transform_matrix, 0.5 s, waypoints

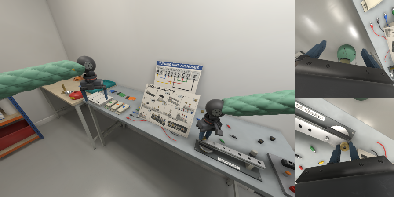R 481 -405 87, 0 0 -100, 5 100 0, 27. L 743 218 259, 0 0 -100, 0 -100 0, 110. Base. Camera 151 -16 572, 86 -14 -50, -16 -99 0
right matrix: -0.999 0.050 -0.004 0.481 0.050 0.999 0.003 -0.405 0.004 0.003 -1.000 0.087; gripper: 0.027
left matrix: 1.000 0.000 -0.003 0.743 0.000 -1.000 0.002 0.218 -0.003 -0.002 -1.000 0.259; gripper: 0.110
base: 0.000 0.000 0.000

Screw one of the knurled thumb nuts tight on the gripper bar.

right matrix: -0.464 0.886 -0.001 0.481 0.886 0.464 0.003 -0.405 0.003 0.001 -1.000 0.087; gripper: 0.000
left matrix: 1.000 0.000 -0.001 0.743 0.000 -1.000 0.001 0.217 -0.001 -0.001 -1.000 0.259
